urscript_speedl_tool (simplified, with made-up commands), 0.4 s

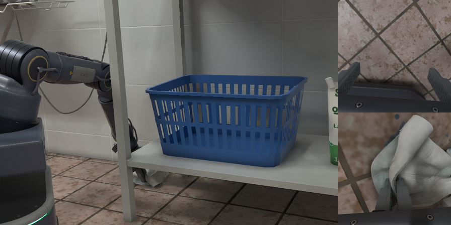R -142 668 1690, 30 94 18, 51 -32 80, 7. L -654 383 1503, 0 100 0, 96 0 28, 110. Camera 689, -1 23 97, 100 6 0

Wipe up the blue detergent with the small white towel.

right: speedl(in_tool([0.044, -0.038, -0.018, 0.11, 0.05, 0.01]), a=5)
right: rq_move(237)
left: speedl(in_tool([0.000, 0.000, 0.000, 0.00, 0.00, 0.00]), a=5)
left: rq_move(0)
